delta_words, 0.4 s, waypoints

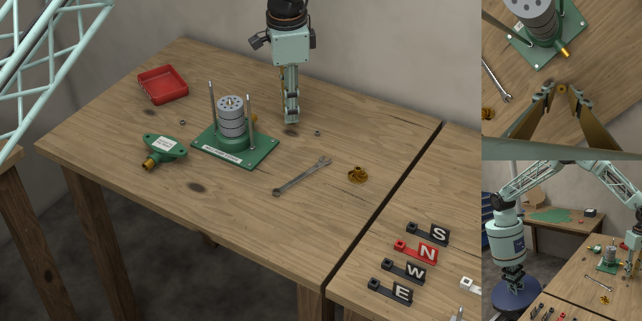R 44 955 1257, 0 100 0, -10 0 100, 35. Camera 997, -5 66 75, 100 8 0

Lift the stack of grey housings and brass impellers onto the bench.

R left 25 up 109 near 14 cw 14 open 19
